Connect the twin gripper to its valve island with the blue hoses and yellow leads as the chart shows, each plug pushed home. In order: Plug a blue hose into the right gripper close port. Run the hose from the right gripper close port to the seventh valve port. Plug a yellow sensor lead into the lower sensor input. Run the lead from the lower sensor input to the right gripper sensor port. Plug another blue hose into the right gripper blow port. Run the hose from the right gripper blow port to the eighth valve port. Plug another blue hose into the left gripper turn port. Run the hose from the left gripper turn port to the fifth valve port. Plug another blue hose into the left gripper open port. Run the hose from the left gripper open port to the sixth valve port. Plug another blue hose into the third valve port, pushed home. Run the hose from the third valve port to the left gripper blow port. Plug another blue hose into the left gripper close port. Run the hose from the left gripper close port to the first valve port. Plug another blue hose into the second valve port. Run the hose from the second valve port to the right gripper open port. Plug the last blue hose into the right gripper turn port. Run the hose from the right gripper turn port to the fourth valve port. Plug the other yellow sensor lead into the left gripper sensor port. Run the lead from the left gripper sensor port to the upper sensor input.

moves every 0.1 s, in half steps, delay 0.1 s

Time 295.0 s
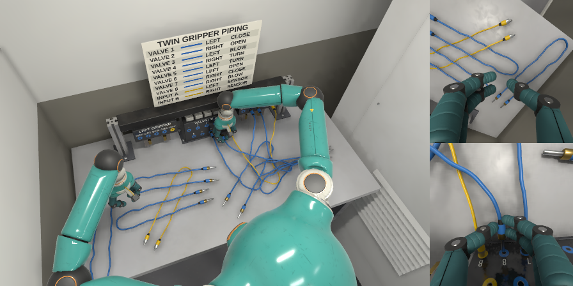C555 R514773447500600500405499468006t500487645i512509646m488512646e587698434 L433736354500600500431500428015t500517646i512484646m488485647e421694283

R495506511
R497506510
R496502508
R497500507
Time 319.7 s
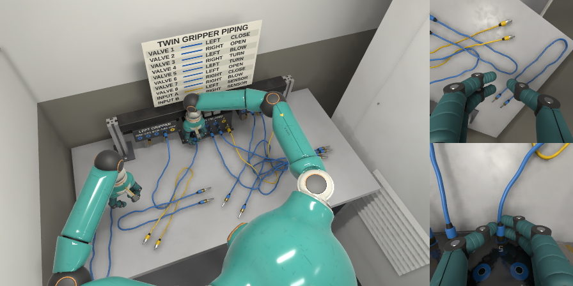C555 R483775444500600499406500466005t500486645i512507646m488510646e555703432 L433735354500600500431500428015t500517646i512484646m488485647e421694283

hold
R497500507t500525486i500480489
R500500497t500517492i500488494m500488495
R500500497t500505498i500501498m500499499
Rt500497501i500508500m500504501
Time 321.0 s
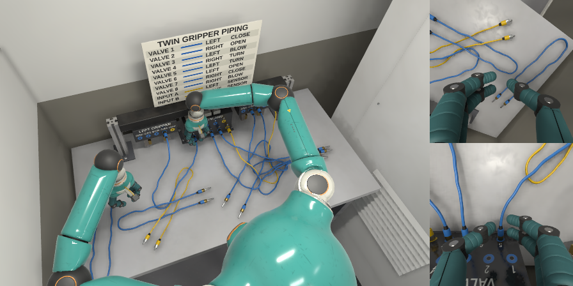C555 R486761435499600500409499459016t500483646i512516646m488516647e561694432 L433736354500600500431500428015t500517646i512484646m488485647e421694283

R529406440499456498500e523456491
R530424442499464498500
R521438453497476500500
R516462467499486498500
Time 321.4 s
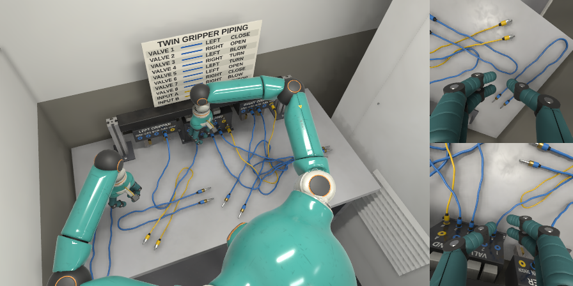C555 R493739421499600500428500431015t500484646i512516646m488516647e568684430 L433736354500600500431500428015t500517646i512484646m488485647e421694283

R507482483
hold
R500500500
hold
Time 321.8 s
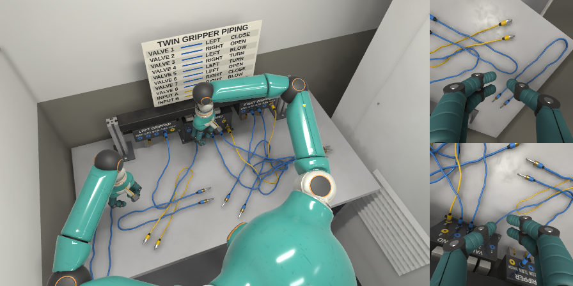C555 R494735418500600500431500428015t500484646i512516646m488516647e568683429 L433736354500600500431500428015t500517646i512484646m488485647e421694283

hold
B499500495
B497501486
B496502475
B494503466
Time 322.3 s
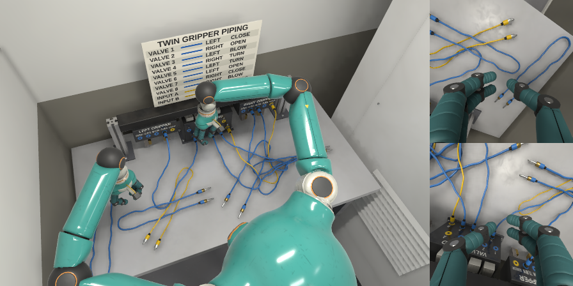C555 R498736419500600500429500430015t500484646i512516646m488516647e571683429 L434736357500600500429500430015t500517646i512484646m488485647e421694284

B492503457
B490503449
B489504441
B488505434
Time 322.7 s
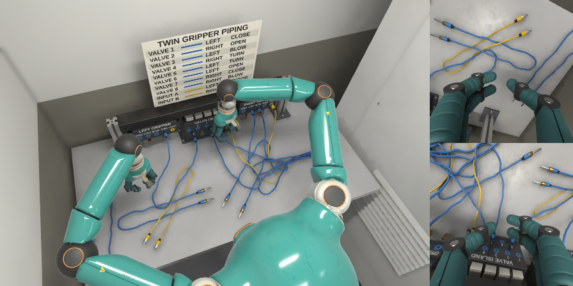C555 R520736422500600500418500443015t500484646i512516646m488516647e595683419 L447736371500600500419500442015t500517646i512484646m488485647e422694303

B487506429
B487506425
B486506422
B486506420
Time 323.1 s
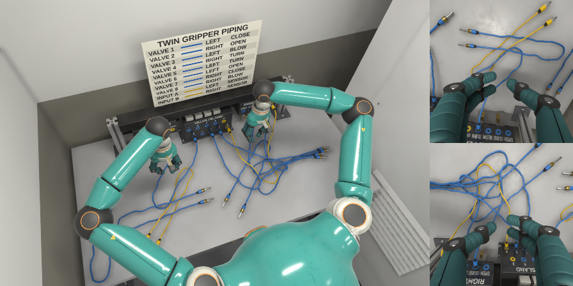C555 R546735421500600500409500459015t500484646i512516646m488516647e616683407 L465736385500600500409500459015t500517646i512484646m488485647e427694320

B486506420
B486506421
B486506422
B487506427
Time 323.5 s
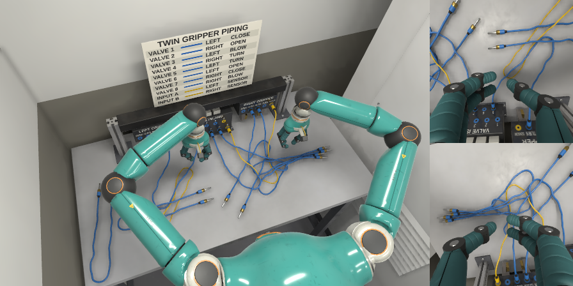C555 R578736413500600500402500483015t500484646i512516646m488516647e642683382 L491736398500600500402500482015t500517646i512484646m488485647e438694344

B487506431
B488505436
B490504444
B492503453
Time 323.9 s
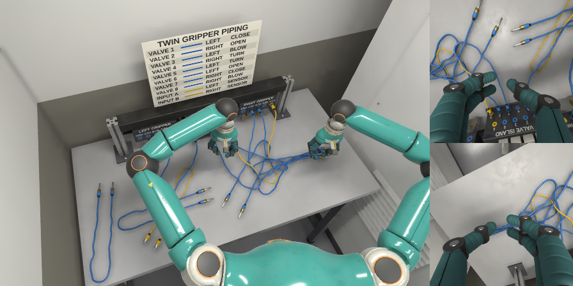C555 R602735400500600500400500503015t500484646i512516646m488516647e660683356 L514736403500600500400500502015t500517646i512484646m488485647e452694362

B493503461
B494502469
B496501479
B498501490
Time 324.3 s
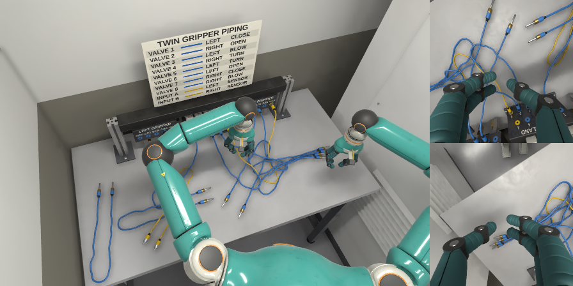C555 R615735392500600500401500514015t500484646i512516646m488516647e667683339 L527736404500600500401500513015t500517646i512484646m488485647e462694371

hold
hold
hold
hold
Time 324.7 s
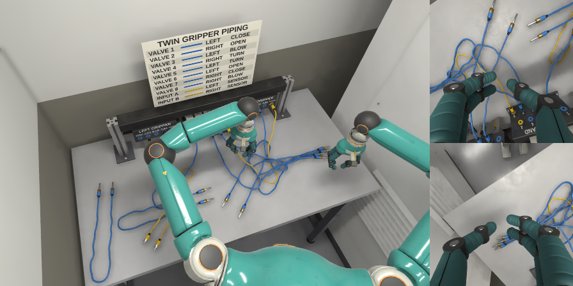C555 R615736391500600500401500515015t500484646i512516646m488516647e668683337 L528736404500600500401500514015t500517646i512484646m488485647e463694372

hold
hold
L497500500
L481502491500506500500
L462504481500512500500
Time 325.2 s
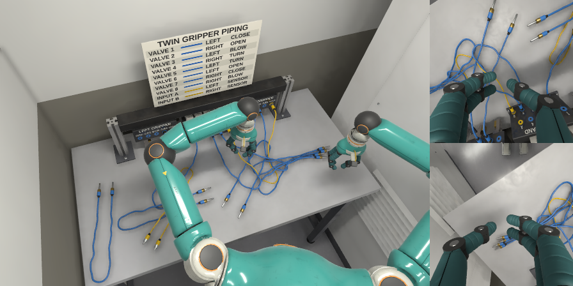C555 R616735391500600500401500515015t500484646i512516646m488516647e668683337 L527736404500600500401500515015t500517646i512484646m488485647e461694371

L438506471500524500500
L420510464500534500500
L411520458500548500500
L410536456498558501500
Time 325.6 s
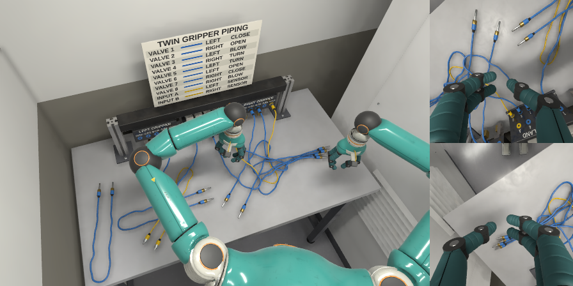C555 R616735391500600500401500515015t500484646i512516646m488516647e668683337 L515737398500600501405500531015t500517646i512484646m488485647e451695364

L423564464498562501500
L441588473498562501500e449512445
L452598478498560501500e460512455
L455598478500556500500t500504500i500496500m500496500
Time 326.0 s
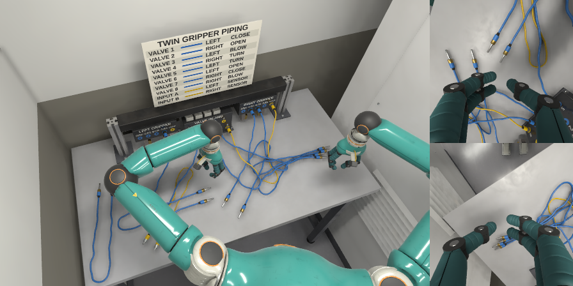C555 R616735391500600500401500515015t500484646i512516646m488516647e668683337 L499750390500600500427500569015t500517646i512484646m488485647e436698351

L461590479500544500500t500505500i500495500m500494500
L467576484500532500500m500495500
L479558491500520500500
L488544494500510500500
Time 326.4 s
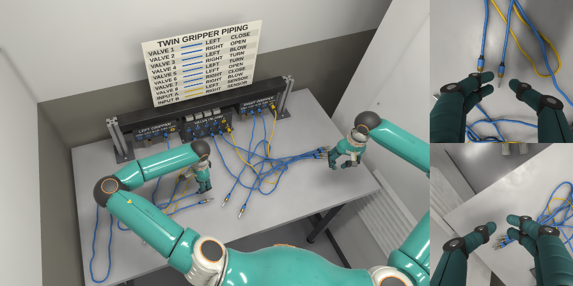C555 R616735391500600500401500515015t500484646i512516646m488516647e668683337 L490769386500600500454500589023t500521646i512480646m488480647e430701344

L495524496500504500500
hold
hold
hold
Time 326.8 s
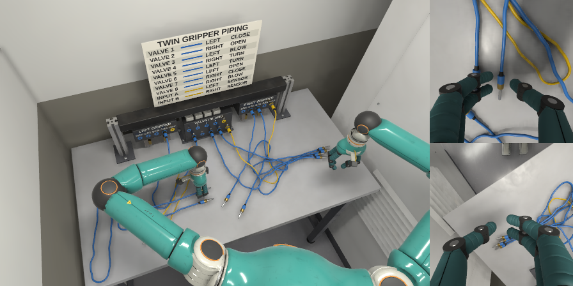C555 R616735391500600500401500515015t500484646i512516646m488516647e668683337 L489775385500600500459500591025t500522646i512479646m488479647e429702343

L503510500t500497499i500501500m500501500
L506520501500502500500t500493498i500504499m500504499
L506524501t500498500i500501500m500501500
L503522500t500494498i500504499m500505499
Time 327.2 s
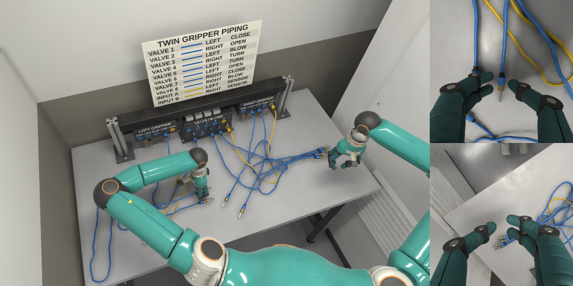C555 R616735391500600500401500515015t500484646i512516646m488516647e668683337 L489779385500600500460500591019t500517645i512482646m488481646e430704344

L500520500t500499500i500501500m500501500
L500518500t500502501i500500501
L500512500
hold
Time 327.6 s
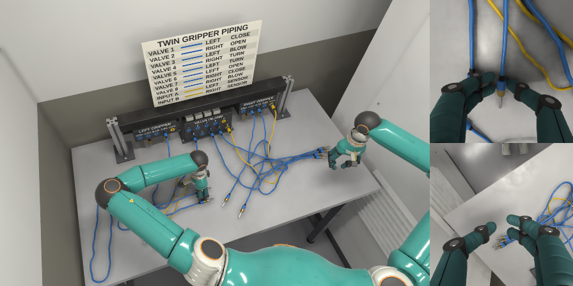C555 R616735391500600500401500515015t500484646i512516646m488516647e668683337 L490782385500600500460500591016t500517645i512483646m488483646e430705345

Lt500497501i500504501m500503501
hold
Lt500496500i500504500m500504500
Lt500495500i500505500m500505500
Lt500495500i500505500m500505500
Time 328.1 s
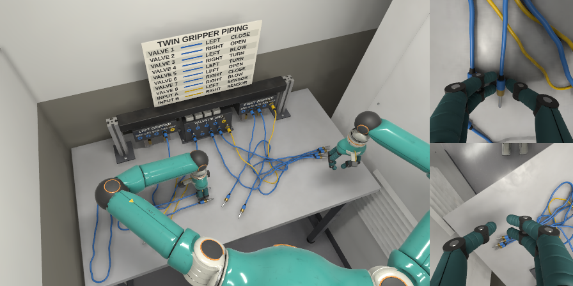C555 R616736391500600500401500515015t500484646i512516646m488516647e668683337 L490782386500600500460500591011t500514646i512486647m488485647e430705345

Lt500500499i500505500m500500499
Lt500497499i500502499m500503499
Lt500491497i500506498m500507498
Lt500486495i500509497m500511497
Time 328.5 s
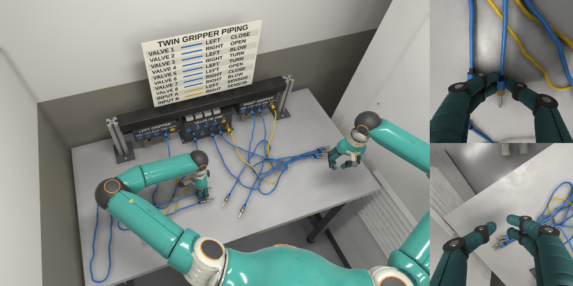C555 R616736391500600500401500515015t500484646i512516646m488516647e668683337 L490782386500600500460500591009t500514646i512489647m488486647e430705345

Lt500485494i500510496m500511496
hold
Lt500484493i500511495m500512495
L499504498
L499502498
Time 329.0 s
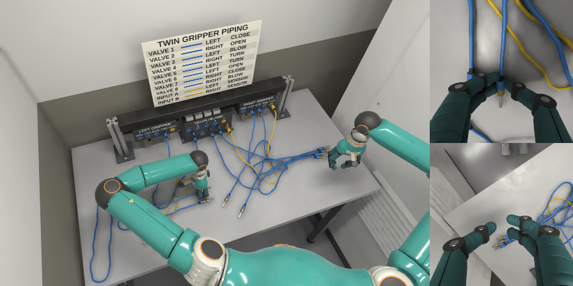C555 R616735391500600500401500515015t500484646i512516646m488516647e668683337 L490782386500600500460500591006t500512646i512489647m488487647e430705345

hold
hold
hold
hold
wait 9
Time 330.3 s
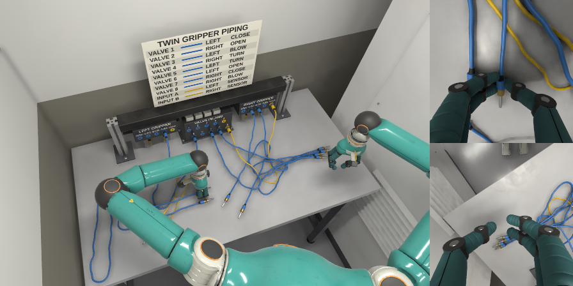C555 R616735391500600500401500515015t500484646i512516646m488516647e668683337 L489782386500600500460500591006t500512645i512489646m488487647e430705345

hold
hold
hold
hold
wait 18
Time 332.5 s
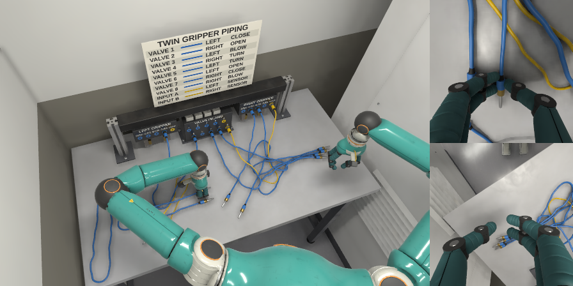C555 R616735391500600500401500515015t500484646i512516646m488516647e668683337 L489782386500600500460500591006t500512645i512489646m488487647e430705345

hold
hold
hold
L497478500
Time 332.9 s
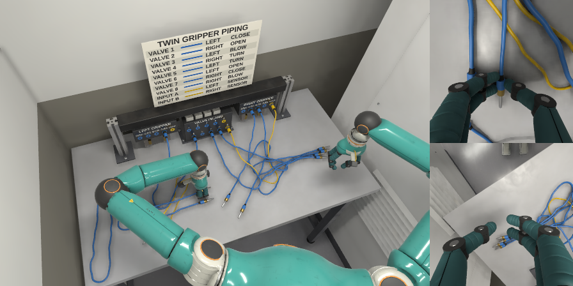C555 R616735391500600500401500515015t500484646i512516646m488516647e668683337 L489782386500600500460500591006t500512645i512489646m488487647e430705345

L491454501500498497500
L472438512508484484500
L447436523515468472500
L429442531519458472500
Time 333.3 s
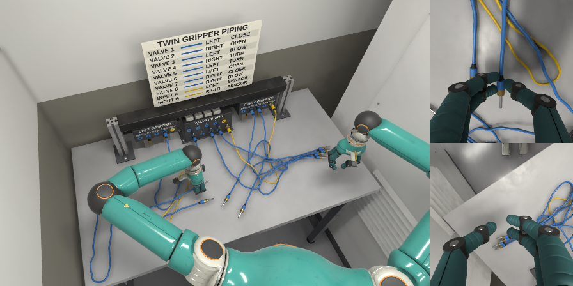C555 R616735391500600500401500515015t500484646i512516646m488516647e668683337 L484770388511599506449500586006t500512645i512489647m488487647e426697333

L421450534520452473500
L421454537523448477500
L421454537524444478500
L421456534524442483500e499474432
